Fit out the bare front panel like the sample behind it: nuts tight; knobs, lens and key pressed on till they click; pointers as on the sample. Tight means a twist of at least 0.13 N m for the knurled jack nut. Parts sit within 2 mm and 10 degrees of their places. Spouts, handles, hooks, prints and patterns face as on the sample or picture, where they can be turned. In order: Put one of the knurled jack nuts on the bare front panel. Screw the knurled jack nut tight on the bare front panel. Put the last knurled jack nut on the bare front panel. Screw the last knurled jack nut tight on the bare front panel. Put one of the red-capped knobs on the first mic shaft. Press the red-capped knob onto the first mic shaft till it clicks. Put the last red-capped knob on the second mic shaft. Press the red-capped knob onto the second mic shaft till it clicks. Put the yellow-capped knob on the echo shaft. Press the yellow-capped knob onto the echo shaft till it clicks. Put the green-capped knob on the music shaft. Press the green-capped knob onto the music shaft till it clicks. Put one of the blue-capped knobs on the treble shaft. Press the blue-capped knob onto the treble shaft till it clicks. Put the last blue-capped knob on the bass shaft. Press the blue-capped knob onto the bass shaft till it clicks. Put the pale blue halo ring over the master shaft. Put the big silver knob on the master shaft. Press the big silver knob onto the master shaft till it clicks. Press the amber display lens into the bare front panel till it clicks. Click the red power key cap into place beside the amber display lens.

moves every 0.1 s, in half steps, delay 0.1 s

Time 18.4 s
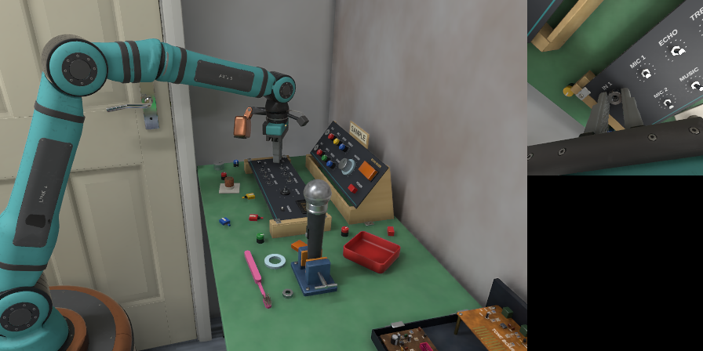C526 R514632547500600499456500410019

R498496499501640498500
R498496499501642498500
R498496499501642498500
R498496499501642498500
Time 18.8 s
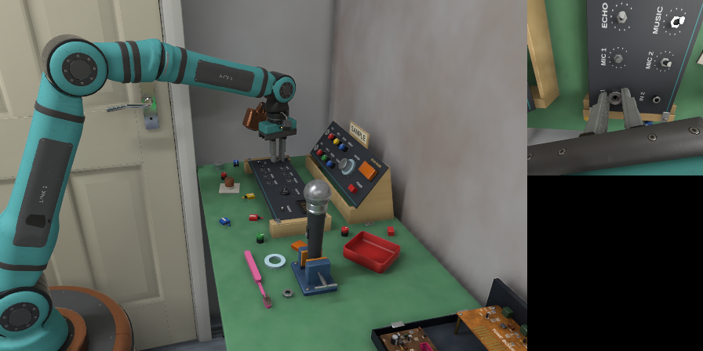C526 R514632547500600499409500460019

R498496499501640498500
R498496499501640498500
R498496499501640498500
R498496499500642497500
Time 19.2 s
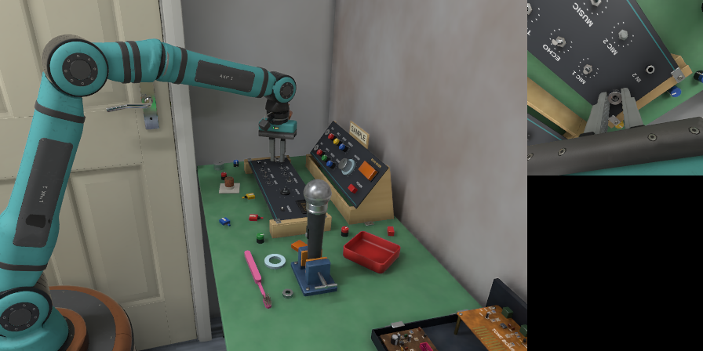C526 R514632547499600500412500547019

R498496499500642497500
R498496499500642497500
R498496499500640497500
R498496499498640499500
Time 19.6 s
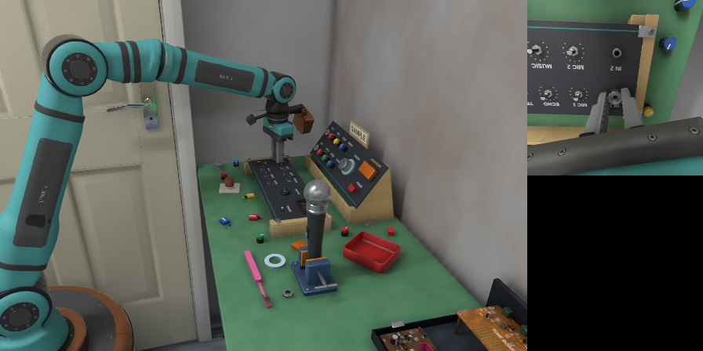C526 R514632547500600500473500596019

R498496499500640500500
R498496499500640500500
R498496499500642500500
R498496499500642500500
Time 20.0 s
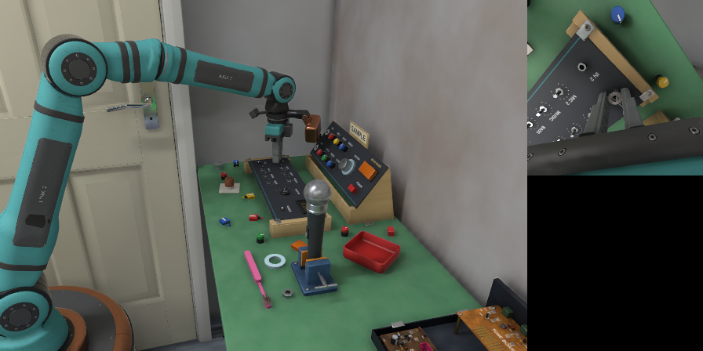C526 R514632547500600500550500587019

R498496499500642500500
R498496499500640500500
R498496499500640500500
R498496499500634500500
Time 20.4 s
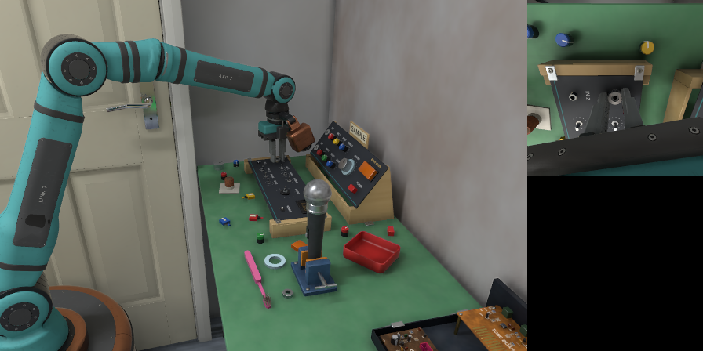C526 R514632547500600500594499534019

R498496499500622500500
R498496499500592500500
R498496499500554500500
R498496499500524500500
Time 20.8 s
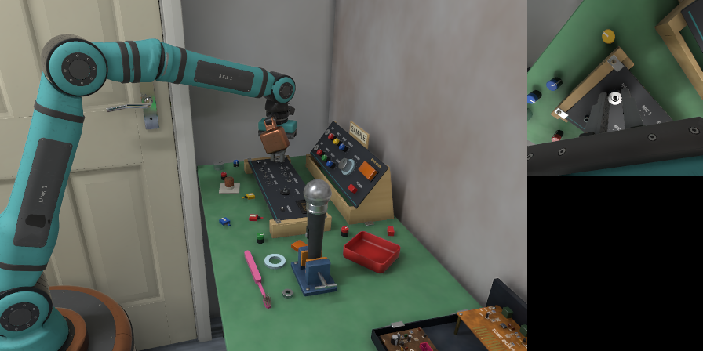C526 R514632547500600500594500465019

hold
hold
hold
R498496499500500500510
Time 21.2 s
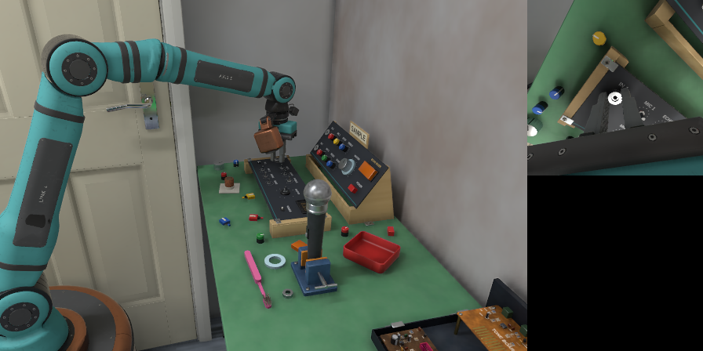C526 R514632547500600500589500455019

R498496499500500500507
R497496498500492500500
R497498498500454500500
R497496498500410500500
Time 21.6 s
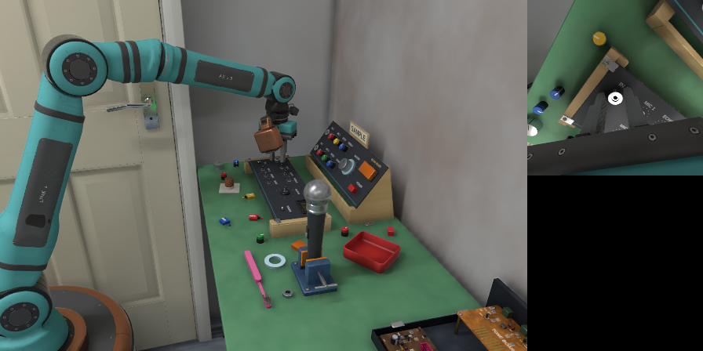C526 R514632547500600500590500456026

R500496497500376500500
R500496497500362500500
R498498499500358500500
R498498499500356500500
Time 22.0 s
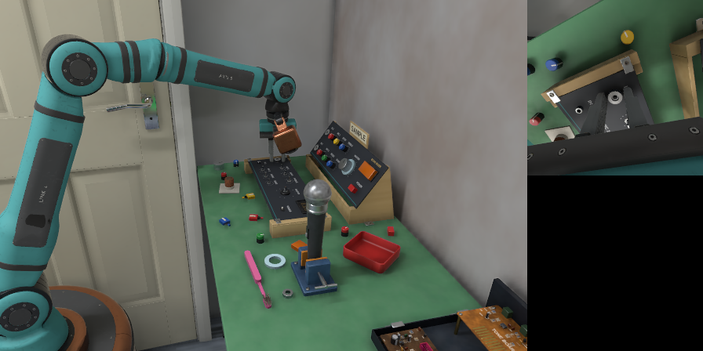C526 R514632547500600500599500513026

R498498499500356500500
R498496499501356498500
R498496499501356498500
R497496498500354500500
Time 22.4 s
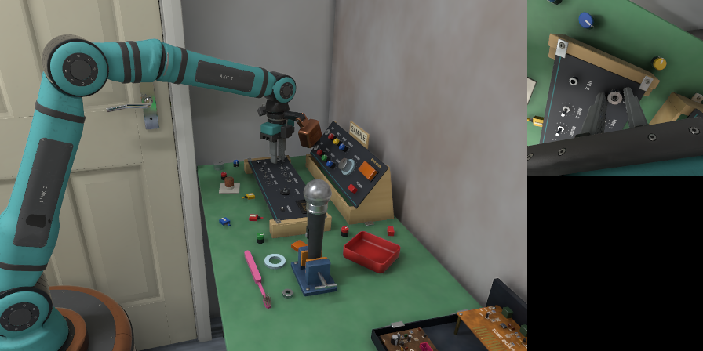C526 R514632547500600500550500587026

R497496498500354500500
R498498499500356500500
R498496499500356500500
R498496499500356500500
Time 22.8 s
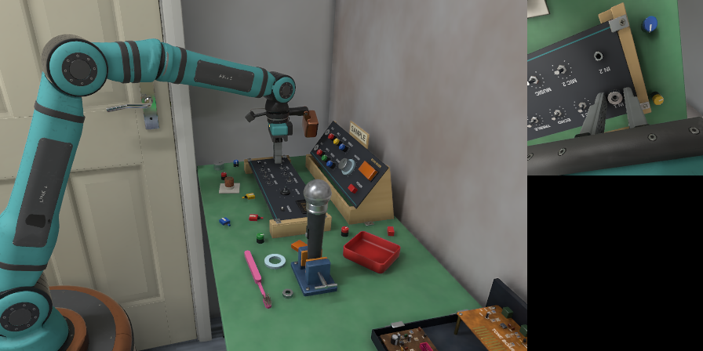C526 R514632547500600500480501598026

R498496499500356500500
R498496499502356501500
R500498497502356501500
R500498497500354500500
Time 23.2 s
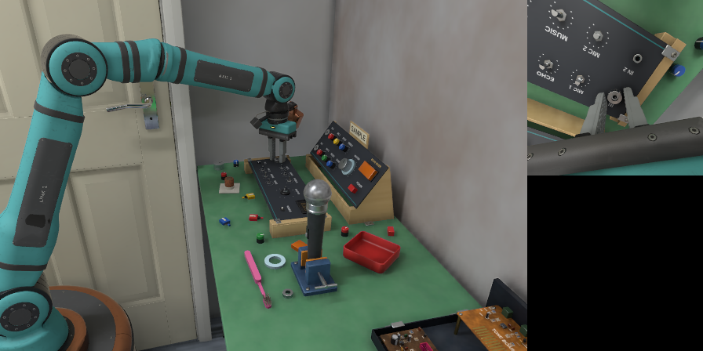C526 R514632547501600500415501552026

R497498498500354500500
R497496498500356500500
R498496499499356502500
R498496499499356502500
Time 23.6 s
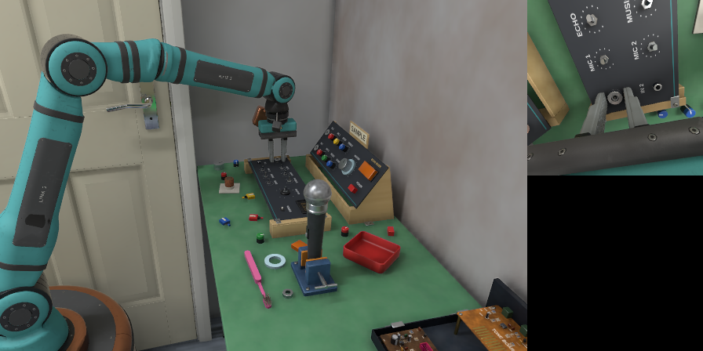C526 R514632547501600500407501463026

R498498499500356500500
R498496499500356500500
R498496499500356500500
R498496499500360500500
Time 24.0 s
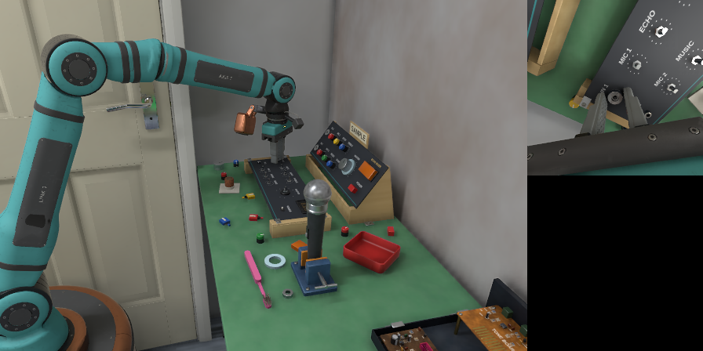C526 R514632547500600500464500407026

R498498499500384500500
R498498499498416499500
R498498499498452499500
hold
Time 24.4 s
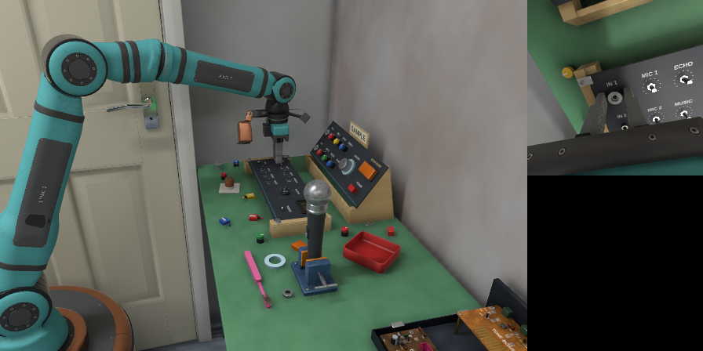C526 R514632547500600500522500402026

hold
R497496498500498500474
hold
hold
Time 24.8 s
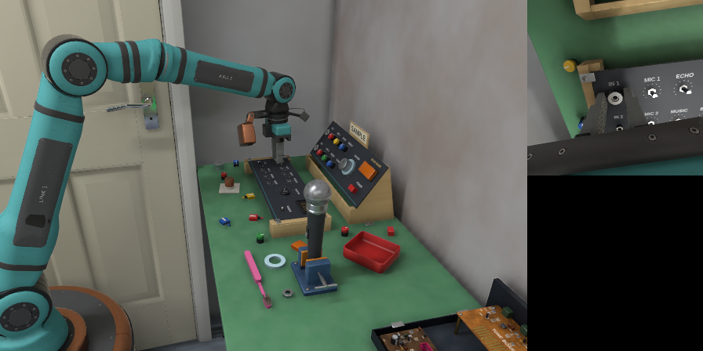C526 R514632547500600500532500405019

hold
R498496499500508500500
R498496499500544500500
R498496499500588500500
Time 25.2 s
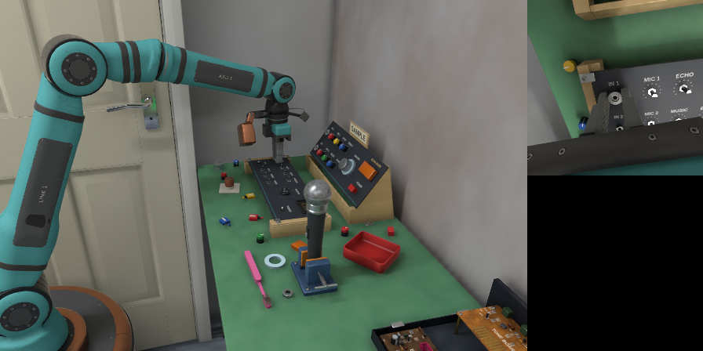C526 R514632547500600500526500403019

R498496499500620500500
R498496499500636500500
R498496499500640500500
R498496499501640498500
